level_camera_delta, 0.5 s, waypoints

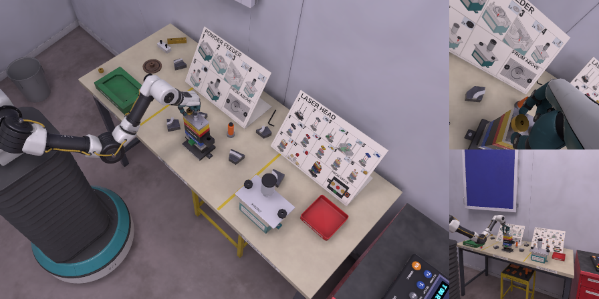R -147 1276 1031, 0 100 0, 80 0 60, 17, tips 14 24 124, 18 67 126, 6 45 70, -10 42 62, -21 40 56. Base. Camera 1503, 0 84 55, 100 0 0

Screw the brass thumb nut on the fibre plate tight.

R501500499500500500484t494518499i507482497m500500500l500500500 B500500500
